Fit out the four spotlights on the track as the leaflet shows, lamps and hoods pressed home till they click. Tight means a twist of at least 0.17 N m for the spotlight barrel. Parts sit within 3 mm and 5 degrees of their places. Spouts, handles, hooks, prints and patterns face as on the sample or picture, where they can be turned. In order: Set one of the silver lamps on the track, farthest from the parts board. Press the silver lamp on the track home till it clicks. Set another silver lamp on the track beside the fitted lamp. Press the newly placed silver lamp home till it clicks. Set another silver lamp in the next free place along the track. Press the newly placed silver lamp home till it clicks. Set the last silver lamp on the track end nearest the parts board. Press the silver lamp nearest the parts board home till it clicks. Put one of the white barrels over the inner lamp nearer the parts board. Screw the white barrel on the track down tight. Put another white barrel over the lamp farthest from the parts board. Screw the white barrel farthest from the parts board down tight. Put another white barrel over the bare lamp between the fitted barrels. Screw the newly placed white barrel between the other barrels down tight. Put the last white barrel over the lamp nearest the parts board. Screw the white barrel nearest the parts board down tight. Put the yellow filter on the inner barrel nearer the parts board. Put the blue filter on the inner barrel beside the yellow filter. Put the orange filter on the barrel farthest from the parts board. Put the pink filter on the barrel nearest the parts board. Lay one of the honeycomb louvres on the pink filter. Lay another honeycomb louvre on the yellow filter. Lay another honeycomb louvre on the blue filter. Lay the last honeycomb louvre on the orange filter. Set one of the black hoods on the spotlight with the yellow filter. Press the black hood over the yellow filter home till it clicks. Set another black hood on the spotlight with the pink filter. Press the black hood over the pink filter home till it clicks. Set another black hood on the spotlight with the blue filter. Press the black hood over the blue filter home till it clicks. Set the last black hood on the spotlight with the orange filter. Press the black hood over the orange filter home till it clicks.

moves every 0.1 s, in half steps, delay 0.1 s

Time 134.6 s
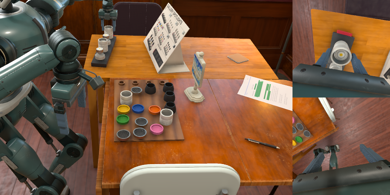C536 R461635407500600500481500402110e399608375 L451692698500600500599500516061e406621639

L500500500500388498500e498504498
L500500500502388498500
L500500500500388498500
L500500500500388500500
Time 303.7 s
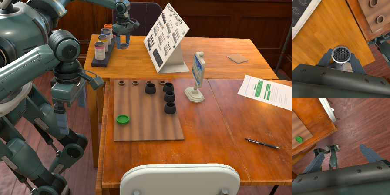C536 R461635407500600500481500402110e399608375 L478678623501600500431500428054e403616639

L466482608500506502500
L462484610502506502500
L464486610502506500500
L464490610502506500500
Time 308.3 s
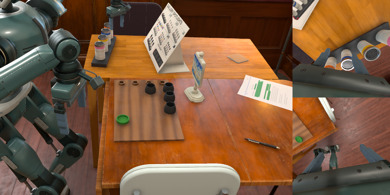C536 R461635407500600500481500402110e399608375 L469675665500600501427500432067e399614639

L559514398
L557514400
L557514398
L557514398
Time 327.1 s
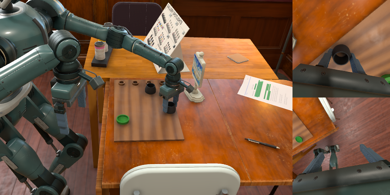C536 R461635407500600500481500402110e399608375 L540703517500600500427500432052e477638556

L486436519e506470558
L466440539e501476592
L446458563498500502500
L431472581
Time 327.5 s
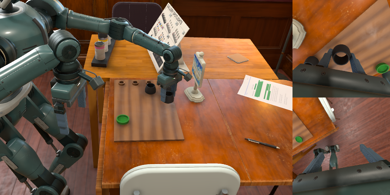C536 R461635407500600500480500402110e399608375 L534691525500600500427500432052e478634574

L426480585
L424482586
L426482585
L426482585
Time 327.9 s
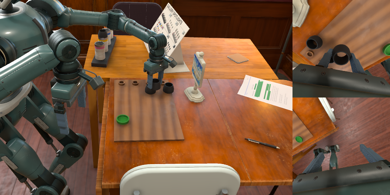C536 R461635407500600500481500402110e399608375 L518687543500600500427500432052e469633599

L426482585
L426482585
L428482585e426478583
L428482587e419474578
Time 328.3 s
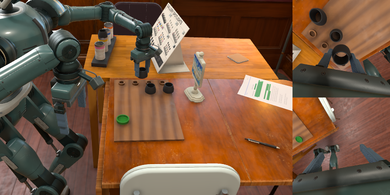C536 R461635407500600500481500402110e399608375 L505683558500600500427500432052e459632613

L428484587e413472573
L426482587
L426480585
L426480585
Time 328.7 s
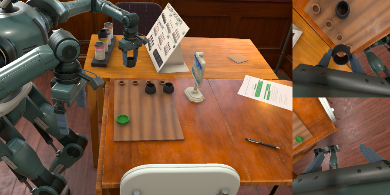C536 R461635407500600500480500402110e399608375 L487679578500600500427500432052e435624632

L428482585
L428482587
L428482585
L428482585e379468512
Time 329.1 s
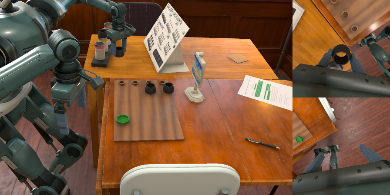C536 R461635407500600500481500402110e399608375 L472675596500600500427500432052e411617639

L428482587e376474502
L428482585
L430484583
L442488568
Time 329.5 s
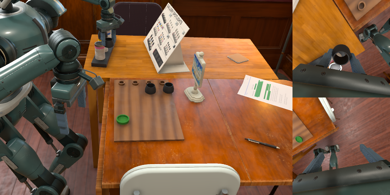C536 R461635407500600500480500402110e399608375 L457671613500600499427499432052e387611637

L457492552
L475496531
hold
L498500502
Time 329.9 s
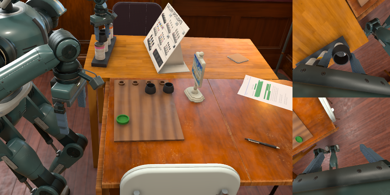C536 R461635407500600500480500402110e399608375 L451670621500600499427499432052e378609635

hold
hold
L493502511502500500500
L486506521
L478510526502500498500e475506490
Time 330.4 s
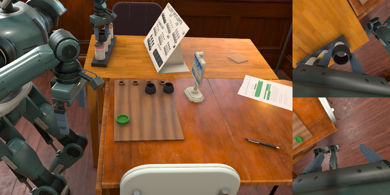C536 R461635407500600500481500402110e399608375 L450671623500600500427500432052e376609634

L478512524e475506490
L484514518
L491514511
L496516504
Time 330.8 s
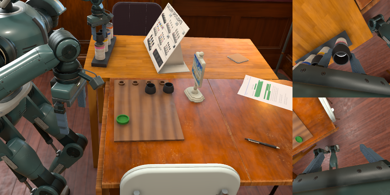C536 R461635407500600500481500402110e399608375 L446674626501600500427501432052e372610633

L498518502
L500516500
L500514500
L502510500
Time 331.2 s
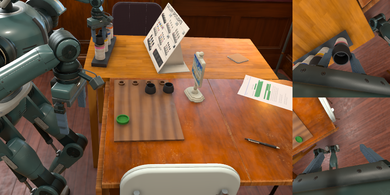C536 R461635407500600500480500402110e399608375 L446677627500600500427501432052e372609633

L502508500
L500504500
hold
hold
L500500500500500500511
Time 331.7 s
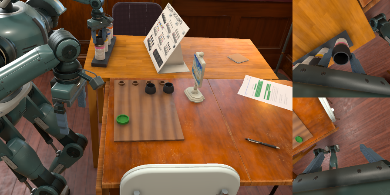C536 R461635407500600500480500402110e399608375 L446678627501600500427501432052e373609633

L500494500
L500474500
L500456500
L500460500
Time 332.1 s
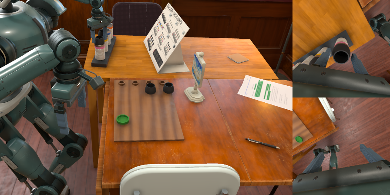C536 R461635407500600500481500402110e399608375 L446675627501600500427501432063e372609633

L500478500500498500465
hold
hold
L500504500
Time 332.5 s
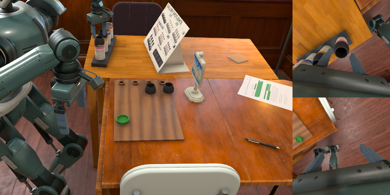C536 R461635407500600500481500402110e399608375 L446670627501600501427501432046e372609632

L500508500
L500512500
L500512500
hold
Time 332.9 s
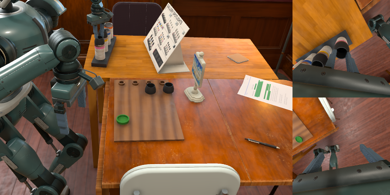C536 R460635407500600500481500402110e399608375 L446671627501600501427501431028e372608632

hold
L500520502
L500528502e504508502
L500534502e504508502
L500540502e504508502
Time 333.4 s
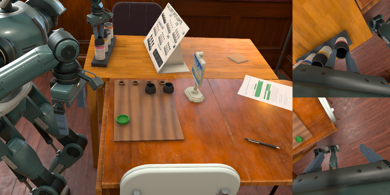C536 R460636407500600500480500402110e399608375 L446672627501600500427501431028e372609633

L500542502
L500538502
L500526502
L500512502
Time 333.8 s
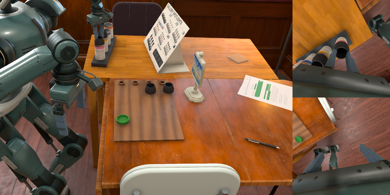C536 R460636407500600500480500402110e399608375 L446672627501600500427501431028e372609633

L500510502
hold
hold
hold
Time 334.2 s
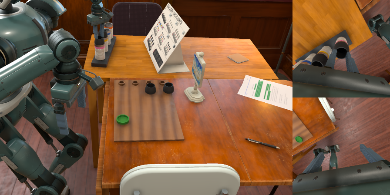C536 R460635407500600500480500402110e399608375 L446672627500600500427500431028e372609632

L502492498
L509476493500500500538
L531470471
L553476447
L570494429
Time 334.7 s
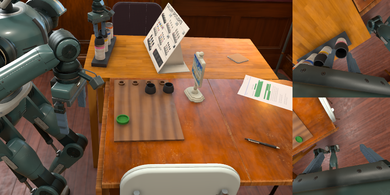C536 R460635407500600500480500402110e399608375 L450667623500600500427500431044e379609635

L577510422
L577522420
L577526422
L575532424
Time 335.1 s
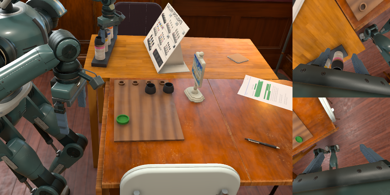C536 R461635407500600500481500402110e399608375 L466669607500600501427500432066e402613639

L575536424
L575538424
L575536424
L573536425
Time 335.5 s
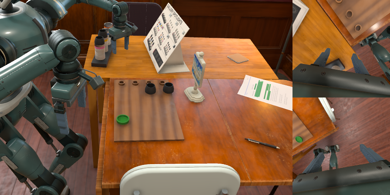C536 R461635407500600500481500402110e399608375 L482677591500600501427500431066e426622636

L573536425e595534461
L575536424
L575536426
L573538425
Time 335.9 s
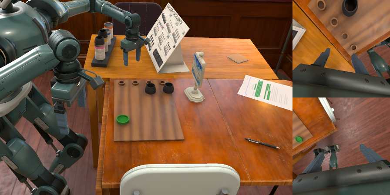C536 R461635407500600500481500402110e399608375 L497684576500600501427501431066e446630625

L571536427
L570534429
L564532436
L552526451
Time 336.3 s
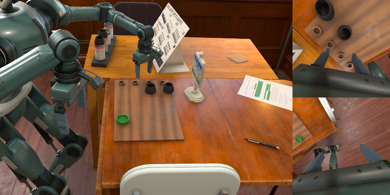C536 R461635407500600500480500402110e399608375 L512692560500600501427500431066e461636610

L535518467
L517508484
L506502495
hold
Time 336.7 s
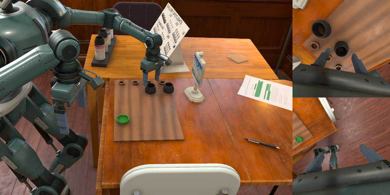C536 R461635407500600500481500402110e399608375 L519695554500600501427501431066e464637605

hold
L500510500498502500500
L500524500
L498536500498500500500e498506500
